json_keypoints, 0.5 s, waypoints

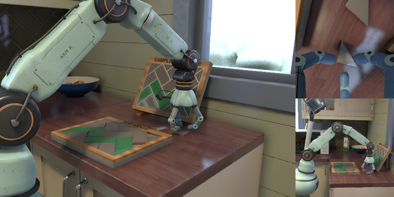R 538 -78 24, 0 0 -100, 100 -5 0, 37, tips 0 -27 132, 23 13 133, -23 13 133. Base. Camera -265 -651 359, 71 66 -22, 68 -73 1
{"arm": {"points": [538.1, -77.9, 144.1, 509.6, -76.5, 24.1, 566.8, -79.6, 24.1], "thumb": [0.0, -27.1, 132.5], "index": [23.1, 13.2, 132.9], "middle": [-22.9, 12.9, 132.6]}, "base": [0.0, 0.0, 0.000]}

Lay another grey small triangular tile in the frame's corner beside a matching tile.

{"arm": {"points": [536.8, -79.6, 126.1, 508.3, -77.7, 6.1, 565.2, -81.1, 6.1], "thumb": [0.0, -27.0, 132.5], "index": [23.1, 13.4, 132.8], "middle": [-22.4, 12.4, 132.3]}, "base": [0.0, 0.1, 0.000]}
